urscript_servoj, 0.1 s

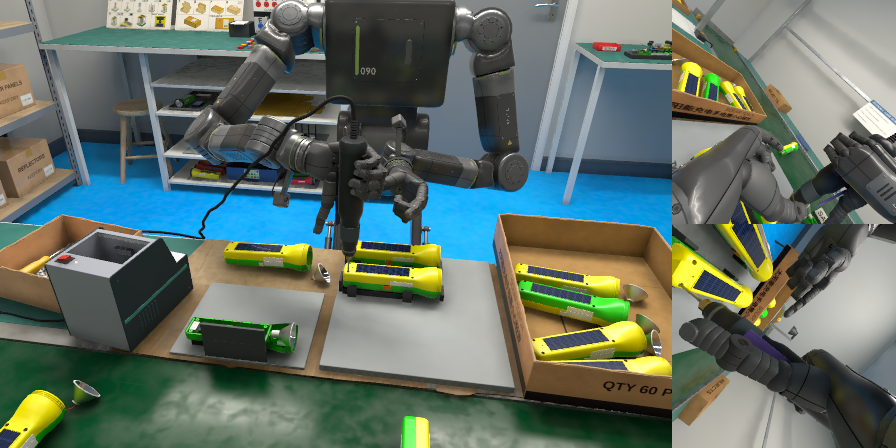R joints 46 31 -44 97 -84 33 44, 579 -10 983, 88 48 -6, -48 87 -11, 12, tips 123 6 27, 20 36 83, 5 31 82, -13 37 82, -26 34 82. L joints 15 16 -60 116 117 72 -19, 451 17 909, 85 -53 -5, -53 -85 1, 55, tips 15 1 124, 15 -94 125, 6 -44 74, -10 -40 66, -22 -39 60. Torso joints 269. Camera 1252 2 1322, -86 -9 -50, -10 99 1
servoj([0.7967, 0.5356, -0.7596, 1.6877, -1.4676, 0.5726, 0.7654]) # right
rq_move(222) # right
set_thumb([0.123, 0.006, 0.027]) # right
set_index([0.020, 0.036, 0.083]) # right
set_middle([0.005, 0.031, 0.082]) # right
set_ring([-0.013, 0.037, 0.082]) # right
set_little([-0.026, 0.034, 0.082]) # right
servoj([0.2601, 0.2810, -1.0502, 2.0228, 2.0419, 1.2627, -0.3372]) # left
rq_move(110) # left
set_thumb([0.015, 0.001, 0.124]) # left
set_index([0.015, -0.094, 0.125]) # left
set_middle([0.006, -0.044, 0.074]) # left
set_ring([-0.010, -0.040, 0.066]) # left
set_little([-0.022, -0.039, 0.060]) # left
set_torso([0.269])

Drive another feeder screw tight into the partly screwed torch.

servoj([0.8018, 0.5385, -0.7640, 1.6885, -1.4734, 0.5756, 0.7783]) # right
rq_move(228) # right
set_thumb([0.123, 0.007, 0.027]) # right
set_index([0.020, 0.034, 0.076]) # right
set_middle([0.005, 0.030, 0.077]) # right
set_ring([-0.014, 0.038, 0.077]) # right
set_little([-0.027, 0.032, 0.077]) # right
set_index([0.015, -0.095, 0.125]) # left
set_little([-0.021, -0.039, 0.060]) # left
